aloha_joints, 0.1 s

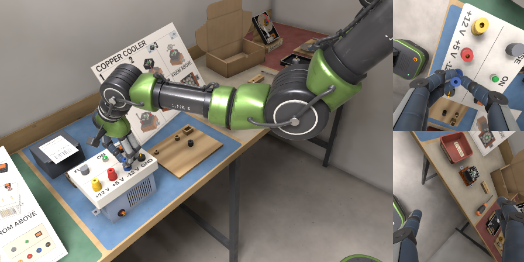R joints -14 -3 116 20 -113 31, 491 -79 217, 57 14 -81, 80 -30 51, 126, tips 0 -75 146, 12 74 147, -12 74 147. L joints 36 28 66 6 -57 169, 581 576 151, -5 -2 -100, 89 46 -5, 6, tips 0 11 145, 12 -12 146, -12 -13 146. Torso joints 826. Base. Camera -30 727 703, 66 -41 -63, -57 -82 -7
[0.631, 0.487, 1.149, 0.109, -0.995, 2.953, 0.05, 0.000, 0.011, 0.145, 0.012, -0.012, 0.146, -0.012, -0.013, 0.146, -0.252, -0.046, 2.033, 0.348, -1.964, 0.547, 1.00, 0.000, -0.075, 0.146, 0.012, 0.074, 0.147, -0.012, 0.074, 0.147, 0.826, 0.000, 0.000, 0.000]

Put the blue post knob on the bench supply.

[0.632, 0.488, 1.137, 0.110, -0.984, 2.951, 0.00, 0.000, 0.000, 0.141, 0.012, -0.002, 0.142, -0.012, -0.005, 0.143, -0.252, -0.046, 2.033, 0.348, -1.964, 0.548, 1.00, 0.000, -0.075, 0.146, 0.012, 0.074, 0.147, -0.012, 0.074, 0.147, 0.826, 0.000, 0.000, 0.000]
